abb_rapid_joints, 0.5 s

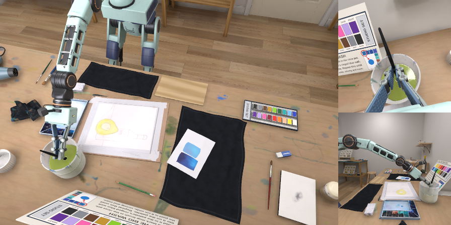R joints -7 73 -3 42 12 13 -9, 931 102 123, 78 10 -62, 12 -99 -1, 8. Torso joints 327. Base. Camera 1143 615 936, -52 -17 -84, -28 96 -2
MoveAbsJ [-7.2,73.0,-2.9,42.2,11.6,12.9,-9.2], vmax, fine, tool0;
g_MoveTo 8.3;
Set_torso [326.6];
Set_base [0.0,0.0,0.0];

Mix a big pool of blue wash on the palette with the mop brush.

MoveAbsJ [-7.0,74.5,-2.5,41.8,11.5,11.9,-9.5], vmax, fine, tool0;
g_MoveTo 0.2;
Set_base [0.0,-0.1,0.0];
